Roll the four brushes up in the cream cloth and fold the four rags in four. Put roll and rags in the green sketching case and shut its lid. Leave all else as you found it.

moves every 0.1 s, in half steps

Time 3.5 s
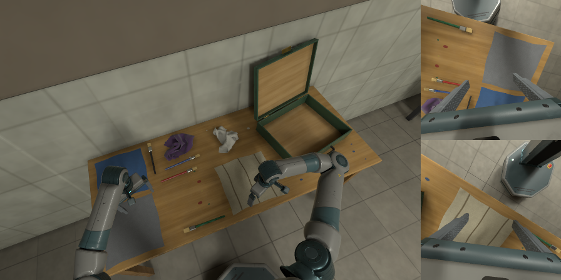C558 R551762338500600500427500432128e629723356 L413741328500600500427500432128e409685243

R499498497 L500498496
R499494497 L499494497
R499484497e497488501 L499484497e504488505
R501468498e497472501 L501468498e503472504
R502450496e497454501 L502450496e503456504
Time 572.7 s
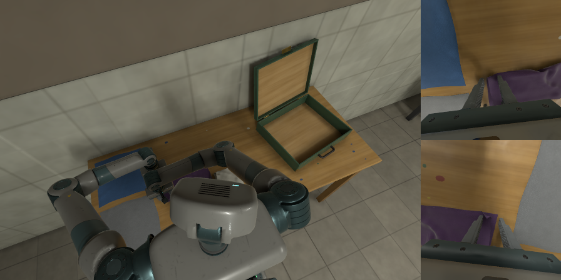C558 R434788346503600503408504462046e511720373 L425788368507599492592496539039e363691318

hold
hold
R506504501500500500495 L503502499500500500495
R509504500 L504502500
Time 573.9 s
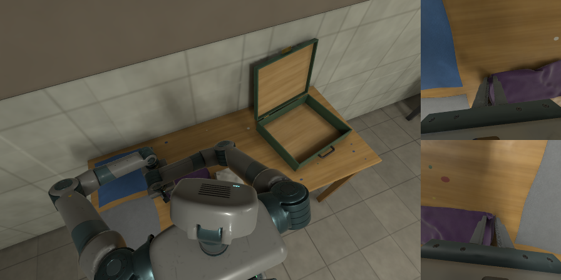C558 R437788347506600504408507462021e512720373 L427788369510599493592494539014e364692319

R514504503 L511502501501500498495
R514504503501500498495 L512502502501500498500
R514504503 L512502502501500498497
R511504504501500498495
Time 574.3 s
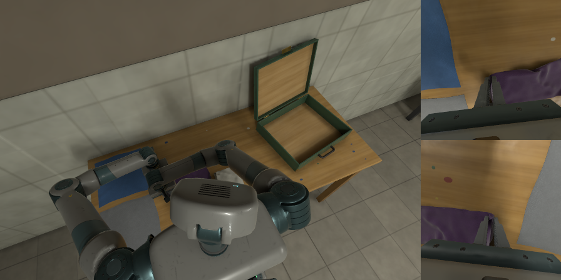C558 R438788348507600504408508462012e513720374 L428788370511599494592493539009e364692319

R510504503 L509504500
R508504502501500498497
L504504500500500500497
R506504501500500500497 L503504499500500500504
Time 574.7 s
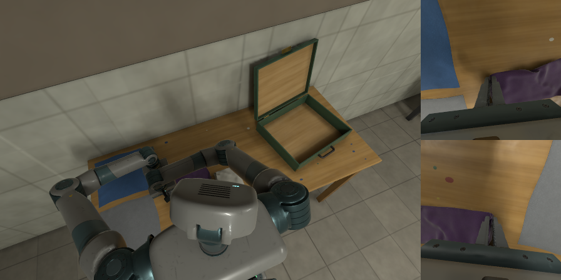C558 R438788348507600505408508462008e513719374 L429788370511599494592492539007e364692319

L504504497
R504506500500500500497
hold
hold
R499502497502500501500 L497500496
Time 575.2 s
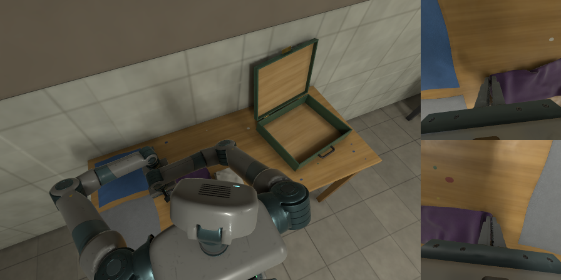C558 R438788348507600504408508462004e513719374 L429788370511599494592492539008e364692319

R494496494 L492496493499500502500
R485492490504500502500 L485492490
R475488487505500503500 L475490487499500502504
R467488482506500501500 L468488483501500498500
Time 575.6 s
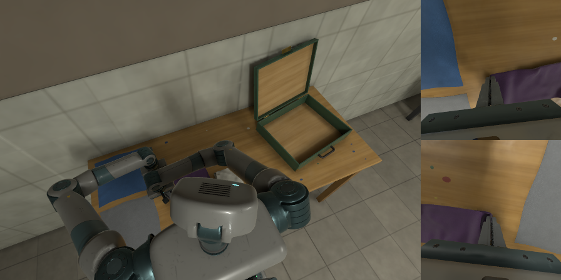C558 R436787347506600507408508462004e511719373 L426787369511599493592493539003e362691317

R461488479 L465488481
R465486481504500500500 L467486482
R472482485 L474482486499500502500
R491472495500500509500e503488511 L491472495495502509500
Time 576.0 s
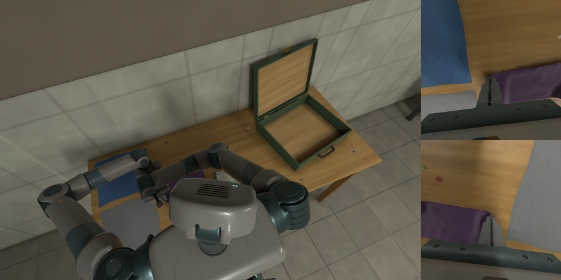C558 R430785344506599509408509462004e505718370 L420785366511599493592492539003e358690313

R508462502496500516500 L510462503491502516500
R518460508494500519500 L520458509490502518500
R521464507493500517500 L521462507490500518500
R514476503496500511500 L513474505
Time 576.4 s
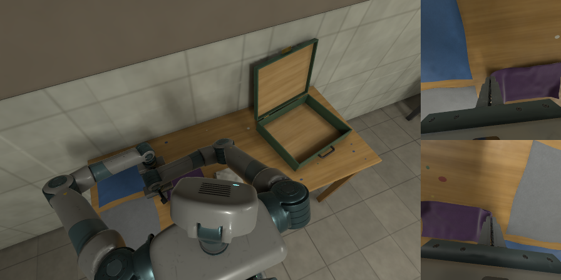C558 R432779345496600506408499462004e511717375 L423779367502599488592502538003e362686319

hold
hold
L501498498
hold
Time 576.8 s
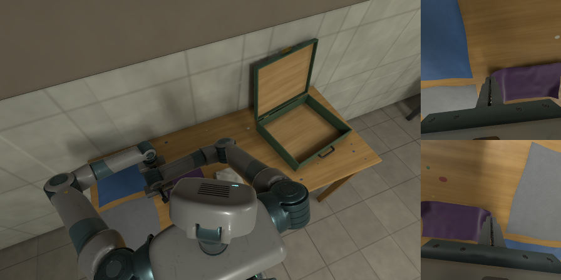C558 R432778345495600506408498462004e513717375 L423778367501599487592504538003e363685321

hold
hold
L503498499
R503498499 L504498500
R504498500
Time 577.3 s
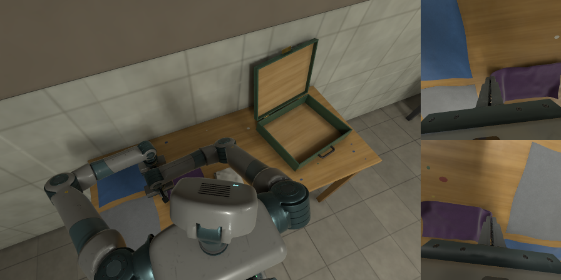C558 R432778345495600506408498462004e513717376 L423778367501599487592504538003e363685321

hold
hold
hold
hold
R512488502500500504500 L514488503499500502500
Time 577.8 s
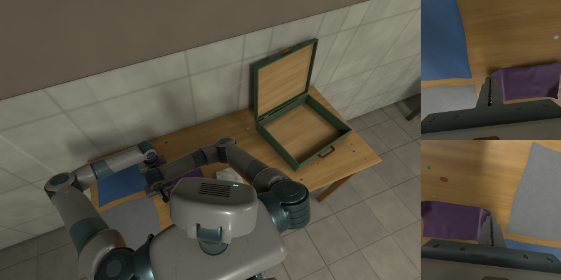C558 R433778345495600506408497462004e513717376 L423778367501599487592504538003e363685321

R525478505498500508500 L526478510497500505500
R542464511497500514500 L543462517495502509500
R555456516496498516500 L555454521496502511500e551472560
R561452518495498518500 L562448525495502513500
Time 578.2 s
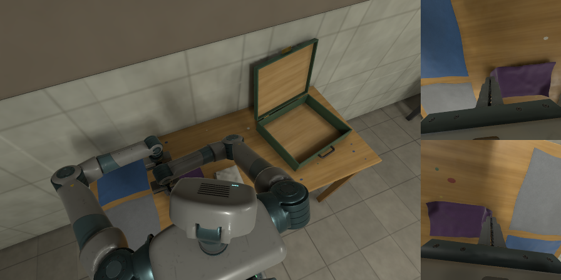C558 R439773348487599504408490462004e522717380 L430773370497599485592509537003e368683327

R561452518494498519500 L563448526497500514500
R563460519491500520500 L565454527496500516500
R569472520490498522500e627498522 L569466529495502518500
R573482522488498526500e644500515 L573478529493502521500
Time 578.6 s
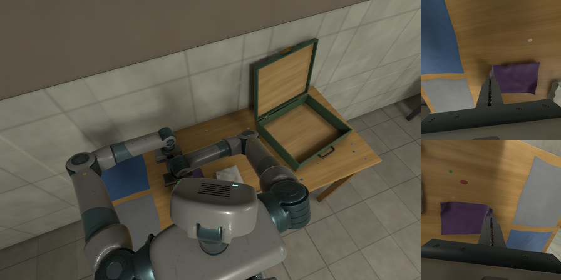C558 R449767352475597500410477462004e539717384 L441766374488598482591518536003e380679338

R574490523489498528500 L575486530492502523500
R574494523488498530500 L577492531492502523500
R574500523488498530500 L575498530492502523500
R571512521486498529500 L571510528495502522500
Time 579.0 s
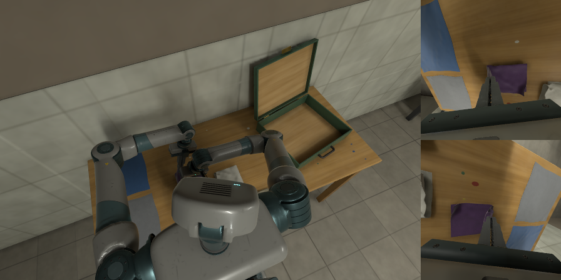C558 R461766356460591494416460463004e565717384 L453765379476594476589532534003e399679349

R569524520486498529500 L570520527494502524500
R567530519487498532500 L568528526494502524500
R565534519488498530500 L564534524494502524500
R558538516489498528500 L555538524496502520500
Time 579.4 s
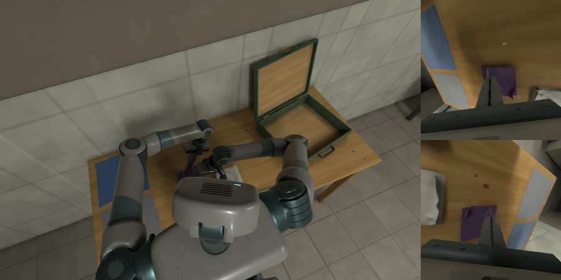C558 R472771361445583488424444466004e591717377 L465770384463589472584545531003e421683355

R548540513489498524500 L548540520495502518500
R540544510490498522500 L537544516496502516500
R535544508492498518500 L531546515497502514500
R528544506494500515500e543490476 L526546512499502511500
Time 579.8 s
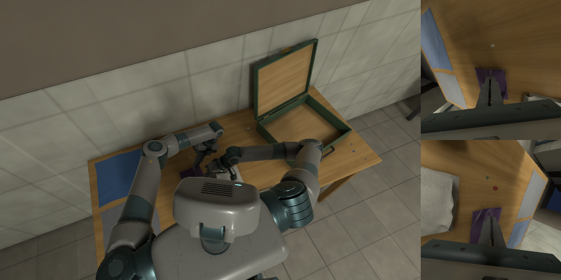C558 R479777363435575483432434468004e605716370 L471778386456584468580553529003e439689355

R523542504497500510500 L522542510501500507500
R518538501497500505500 L514534508
R512530500 L509528505
R506520497 L503516504
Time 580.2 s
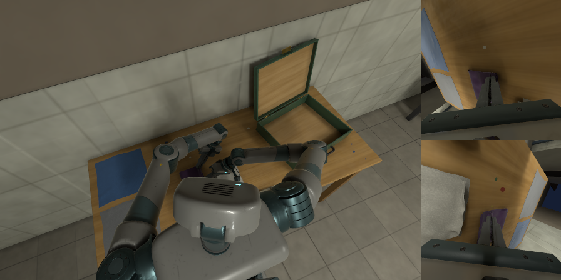C558 R482783364433572483434431469004e609715367 L474783388454583468578555529003e449694354

L500508500502502501500
R501506494 L497502501
hold
hold
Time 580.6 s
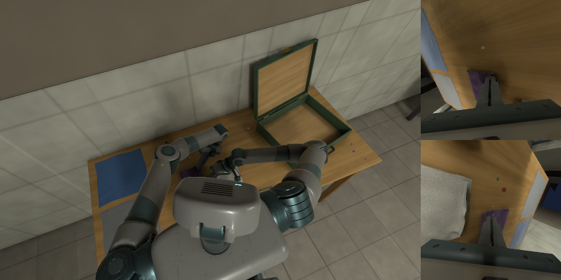C558 R482784364433572483435431469004e609715367 L475784388453583469578555529003e451695353

hold
R499502493498498499509 L496498500502500501510
L496498500502500501503
R499500497500500500510 L496498498500500500496
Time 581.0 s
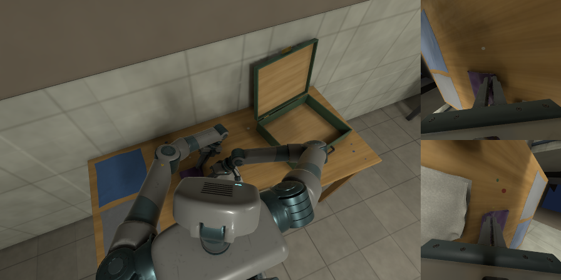C558 R482784364433572482435431469014e609715367 L474784388453583469578555529003e451694353

R498500499500500500505
hold
L500498496501500498497
hold
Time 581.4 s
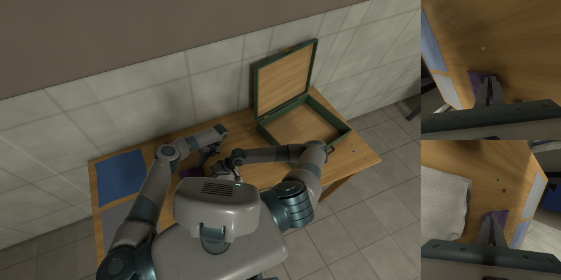C558 R482784364433572482435431469009e609715367 L474784388453583469578555529009e451695353

hold
hold
hold
L499498497500500500506
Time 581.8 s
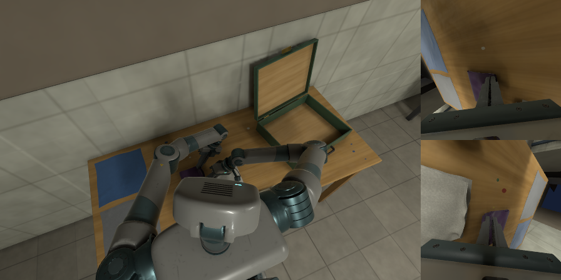C558 R482784364433572482435431469009e609715367 L474784388454583469579555529003e450694353

hold
hold
hold
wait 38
R499498497500500500505 L497498496500500500505
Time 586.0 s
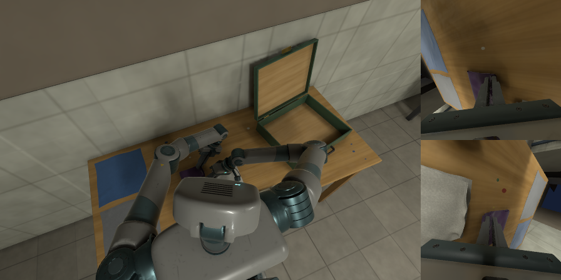C558 R482784364433572482435431469010e609715367 L475784388454583469579555529011e450694353

hold
hold
hold
hold
hold
hold
hold
hold
hold
hold
hold
hold
hold
hold
hold
L499498497
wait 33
R501498498502500496503 L501498498502500496503
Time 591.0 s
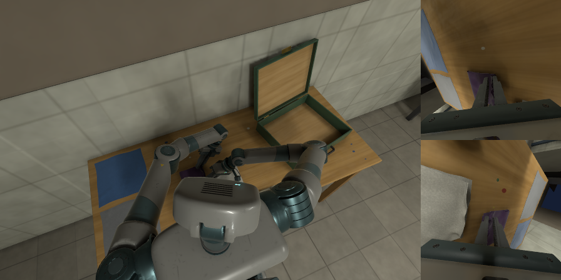C558 R482784364433572482435431469016e609715367 L474784388454583469579555529013e450695353

R505500498505500491500 L504498500504500493500
R509500500508500482500 L508500502508500486500e473490508
R514502503511502472500 L514500503509498480500e459486507
R516502504513502464500 L519502503508498477500
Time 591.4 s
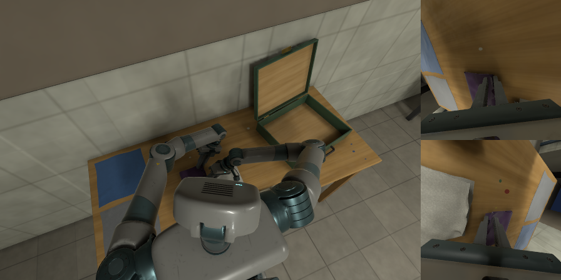C558 R484784365441579485428440467017e607715369 L476785389460587472582547531016e446693354

R518506505515502460500 L518502505506498481500
R519506506515502460500 L519502506507498483500
R522504510516502463500 L522502505506498485500
R525498509514502467500 L524498506506498485500
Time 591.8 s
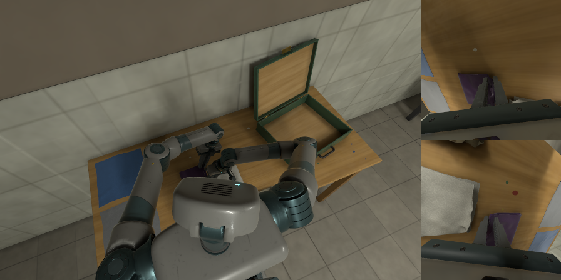C558 R487786366459591493416460463017e600716373 L480785390469592475586538533016e441692354

R527492508511502472500 L526492507507500483500
R525480505510502474504 L522480510509500480504
R521462500509502475500 L515464510510498478500
R513444493510500474507 L508444511510498474509
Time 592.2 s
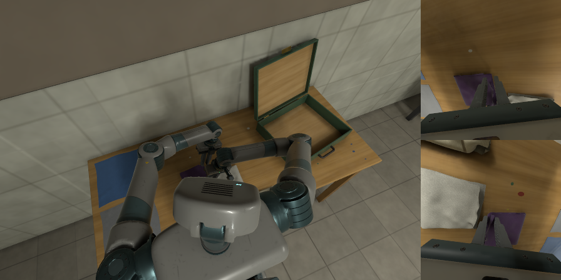C558 R491782367473596499411474462028e594715377 L483782392480596479590527535028e436691355

R506428485511500472500 L498428512511498472500
R501424482511500472506e421474548 L491422513511498472505e412458502
R499428481509502475500 L490428510509498475500
R500446484508502482500 L492444507505498482500
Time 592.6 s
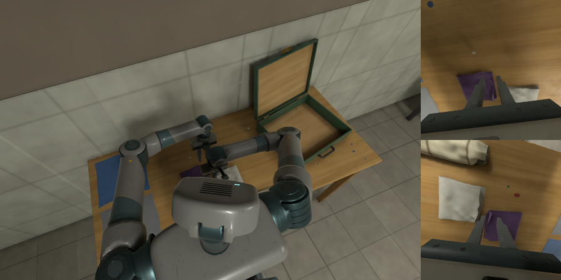C558 R492770365487599505408490462034e583711384 L482770395495599485592511537033e421684355

R501468489504500489500 L496466503
hold
L501494498501500498500
hold
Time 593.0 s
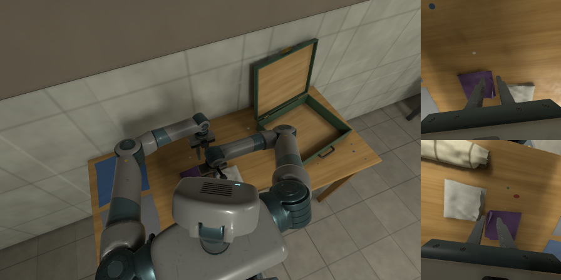C558 R492768364490599506408493462034e578710386 L482767395497599486592508538033e418683354

hold
hold
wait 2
R497498496 L497498496
R496498495 L494498494
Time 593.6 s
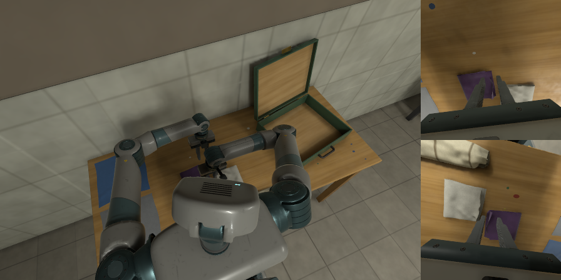C558 R492768364491599506408493461034e578710386 L482767395498599486592508538033e417683354

R494498494
hold
hold
hold
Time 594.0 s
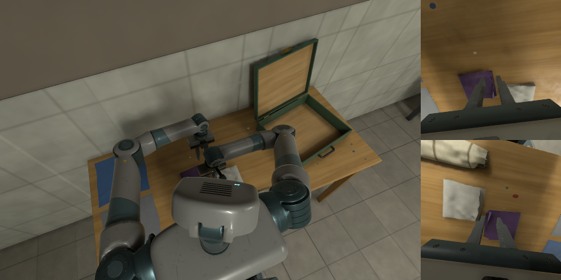C558 R491768364491599506408493461034e577710386 L481767395498599486592508538033e416683354

hold
B496503500
B487511500
B476520500
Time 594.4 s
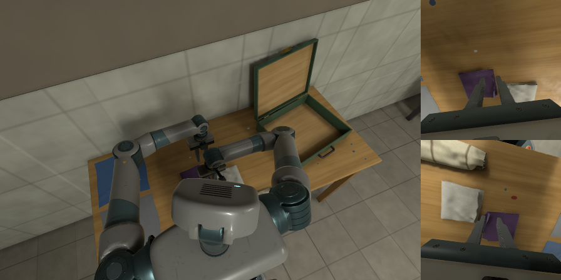C558 R490768360490599505408493462034e576710383 L480768391497599485592508538033e415683351

B467528500
B460534500
B455537500
L500500500 B454537500
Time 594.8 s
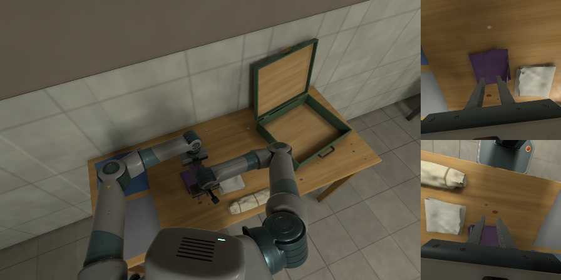C558 R482768337491599506408494461034e569710363 L472767368498599486592507538033e408682331

B458535500
B464530500
B472523500
B482515500
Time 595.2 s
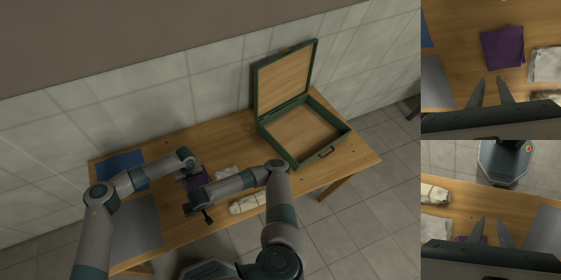C558 R476768319491599506408494461034e563710343 L466767350498599486592507538033e402683311

B493508500
B497510500
B496522500
B492537499
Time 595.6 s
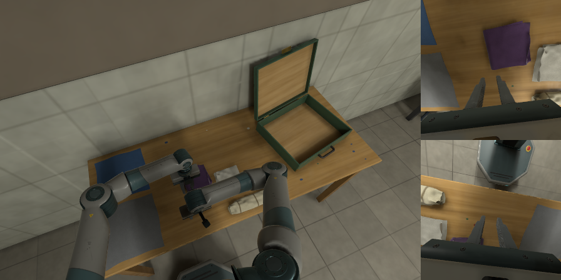C558 R472768316490599505408493462034e558710338 L462768347497599485592508538033e397683306

B489549499
B487555500
B488555500
B489550499
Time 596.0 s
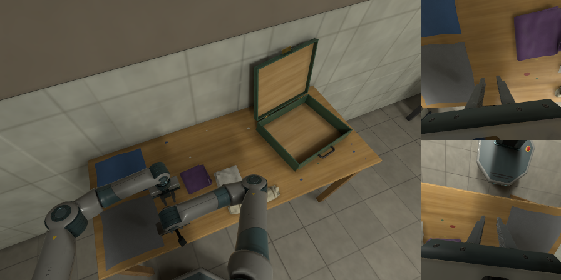C558 R450767301491599506408494461034e538710326 L440767332498599487592507538033e377682293

B491540499
B494527500
B498512500
hold
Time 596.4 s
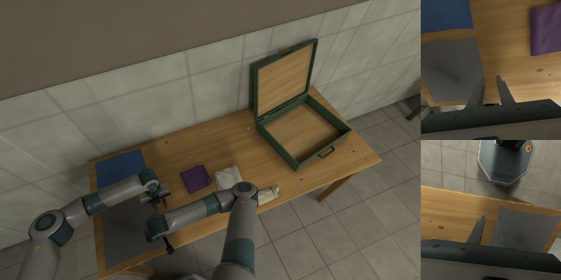C558 R442768296491599506408494462034e528710318 L432767327498599486592507537033e368683287

hold
hold
hold
hold
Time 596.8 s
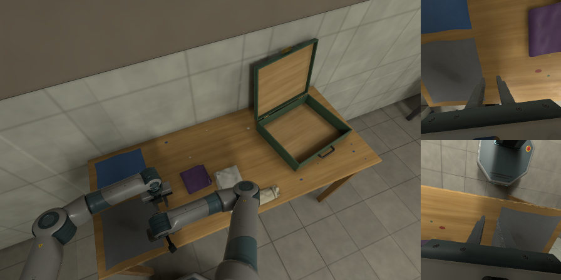C558 R443768296490599506408493462034e529710319 L433768328497599486592508537033e368683287

hold
hold
hold
R495498504500492500500 L481498497502492501500
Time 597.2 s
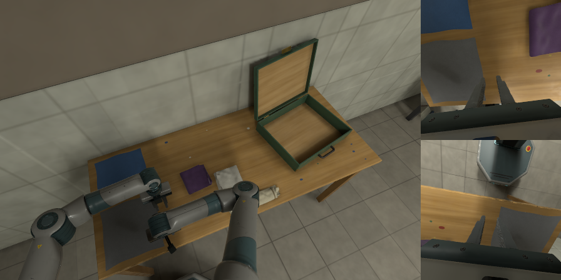C558 R443768296490599506408493462034e529710318 L433768327498599486592508538033e368683287

R489498512499484497500 L460498494504482500500
R483498523500474496500 L433498493506470501500
R478498527499466493500 L418498492506462501500
R478498531499462493500 L409498491508458502500
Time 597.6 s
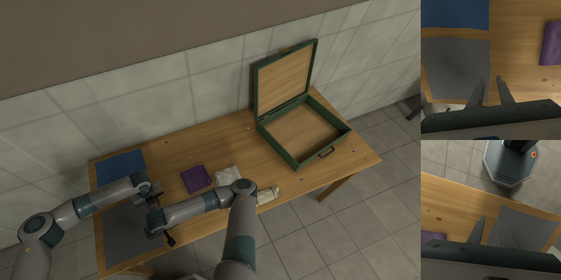C558 R440768300492600504415496448034e527708320 L422768327499599489585507553033e358683284

R479496534499460493500 L407498490508456502500
R478498536498460495500 L406498492509454500500e413494464
R478498536498460495500 L405498491509454500500
R478498536498462495500 L403498490508454502500
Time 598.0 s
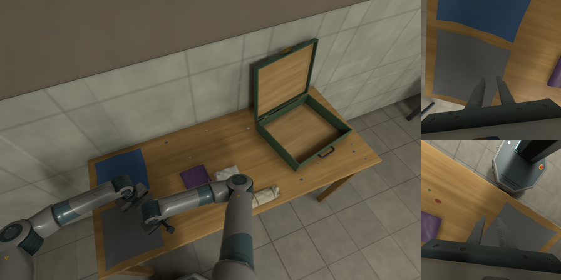C558 R437768306495600501429498430034e523704323 L407768326500600494568504573033e344682278

R478496536499462493500 L403498490508456502500
R478498536499460493500 L405498491508456502500
R477498538499460493500 L406498492508456502500
R475500541500458496500 L413500493506456501500
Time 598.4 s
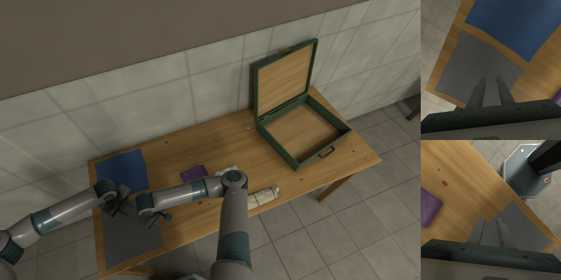C558 R433768313499600500446500416034e518700326 L391767324500600499547501588033e331681270

R470502547499458497500 L420504497504458502500
R465506551501456498500 L428506499502458501500
R463508555500456500500 L433508502500458500500
R460508556502454501500 L435508503500458500500e472500476
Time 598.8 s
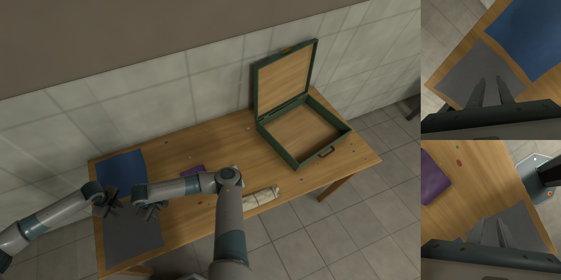C558 R427769322500600500469500405034e512697328 L379769325500600500524500597033e323682264

R462508557502454501500 L436508504500460500500
R460508556502454501500 L437508502499460502500
R460506556502454501500e457480508 L437508502500460500500
R461506558502454501500 L437508502500458500500
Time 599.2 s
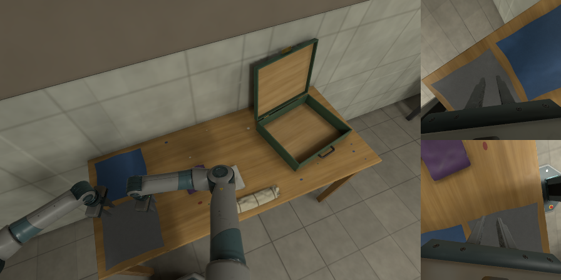C558 R420771331500600500495500400034e506695329 L368771325500600500501500600033e319682260

R459508558502454501500 L437508502502460501500
R461510558502454501500 L436510504502460501500
R461514558502456501500 L438514505500460500500
R462528561500460500500 L442528507499462502500
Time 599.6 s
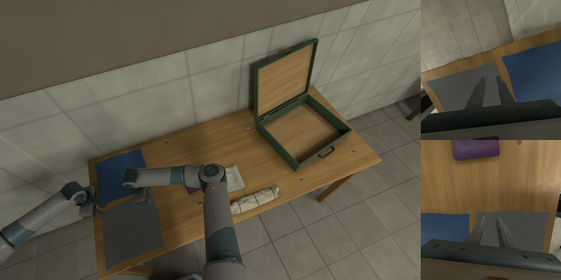C558 R413773341500600500521500402034e498692329 L358773326500600500478500598033e315683256

R463544559500466500500 L449546511497468501500
R471560548500476500500 L465560510499478502500
R483566532502486501500 L478566506500486500500
R492560514 L490558501
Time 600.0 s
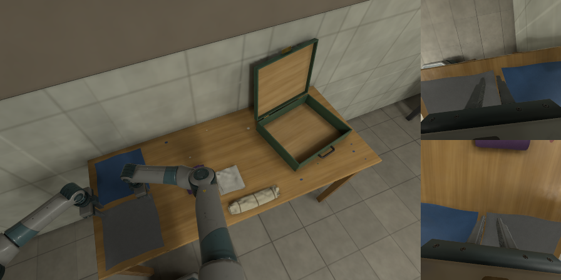C558 R408783349501600499534498406034e489695327 L352783328501600499466501594033e316688255

R498548504 L496546498
R502534501 L501532498
R503522499 L501522498
hold
